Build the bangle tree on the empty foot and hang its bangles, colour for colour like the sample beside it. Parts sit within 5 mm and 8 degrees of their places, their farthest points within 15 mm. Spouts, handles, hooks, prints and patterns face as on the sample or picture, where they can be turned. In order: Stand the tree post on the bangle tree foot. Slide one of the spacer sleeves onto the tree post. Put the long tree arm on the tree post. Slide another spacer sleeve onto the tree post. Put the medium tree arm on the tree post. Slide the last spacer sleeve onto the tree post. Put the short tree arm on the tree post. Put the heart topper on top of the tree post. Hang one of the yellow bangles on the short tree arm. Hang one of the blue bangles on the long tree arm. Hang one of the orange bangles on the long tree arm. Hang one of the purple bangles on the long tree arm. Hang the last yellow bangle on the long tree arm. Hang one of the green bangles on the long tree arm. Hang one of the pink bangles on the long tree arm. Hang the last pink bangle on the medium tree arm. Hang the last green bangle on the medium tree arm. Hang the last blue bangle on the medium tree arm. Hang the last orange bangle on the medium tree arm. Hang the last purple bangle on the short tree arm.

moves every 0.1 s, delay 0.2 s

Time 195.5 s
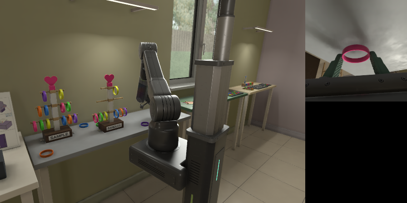C516 R518625594550585517467501594060e491500531

R470484485490497517500
R470485485490497518500
R470484484490497518500
R471484484490496518500
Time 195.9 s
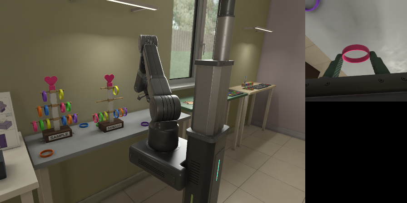C516 R506616588529595507462505592060e492491524

R471484484490496518500
R471483484490497517500
R471483484491497517500
R472483483491497518500
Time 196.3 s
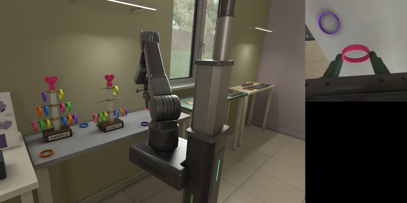C516 R494610582504600493456508589060e494486519

R472483483490496518500
R472483484490496518500
R473482484490497517500
R474482483490497517500
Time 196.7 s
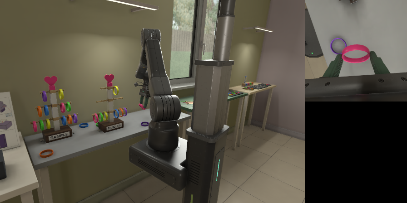C516 R481603575480596480449508586060e496484518

R473482483490496518500
R473482484490496518500
R474481484490497517500
R474481484490497517500
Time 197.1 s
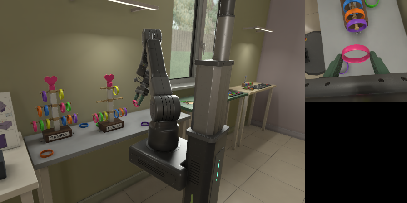C516 R470595569458584465443506582060e497485518

R476483485491497516500
R479486487492497515500
R484489489494498512500
R489492492496498508500
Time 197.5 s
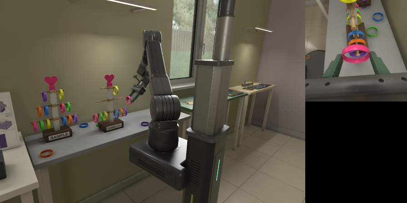C516 R459588563442566452438502578060e497486520

R494495495498499504500
R497497497
hold
hold
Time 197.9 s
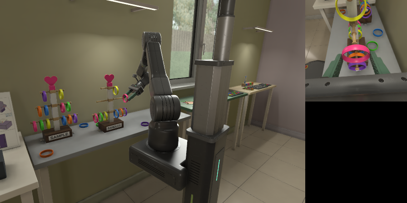C516 R453584560436555446436500576060e496488522

R501500499
hold
hold
R500500499
hold
